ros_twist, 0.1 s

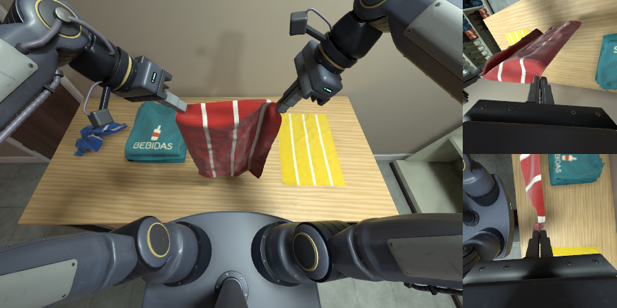R 343 -118 1275, 1 43 -90, 100 -2 0, 2. L 342 115 1275, 23 -52 -82, 37 83 -42, 2. Base. Head 0 60. Camera 37 -2 1591, 50 0 -87, 0 -100 0

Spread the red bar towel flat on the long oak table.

right_twist: {linear: {x: 0.000, y: 0.000, z: 0.000}, angular: {x: 0.00, y: 0.00, z: 0.00}}
right_gripper: {position: 0.000}
left_twist: {linear: {x: 0.000, y: 0.000, z: 0.000}, angular: {x: 0.00, y: 0.00, z: 0.00}}
left_gripper: {position: 0.000}
cmd_vel: {linear: {x: 0.003, y: -0.036}, angular: {z: -0.01}}
head: {pan: 0.00, tilt: 0.00}
